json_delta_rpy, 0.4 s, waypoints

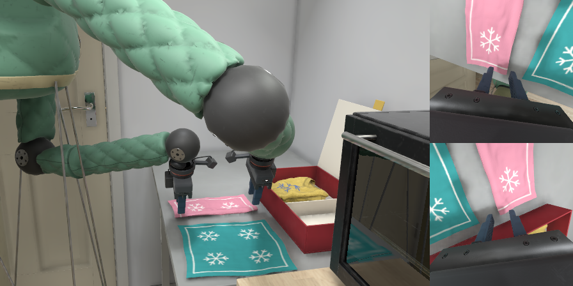R 638 -105 60, 3 34 -94, 12 93 34, 34. L 422 -78 48, 4 35 -94, -13 -93 -35, 34. Base. Camera 199 -1071 506, 30 92 -26, 95 -31 1

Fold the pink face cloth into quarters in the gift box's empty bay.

{"right": {"position": {"x": -23.2, "y": -16.0, "z": 15.3}, "rotation": {"roll": -3.2, "pitch": 6.9, "yaw": -24.4}}, "left": {"position": {"x": 30.5, "y": 83.4, "z": 15.7}, "rotation": {"roll": -9.7, "pitch": 1.6, "yaw": -25.2}}, "base": {"forward": 0.0, "left": 0.1, "turn_left": 0.0}}
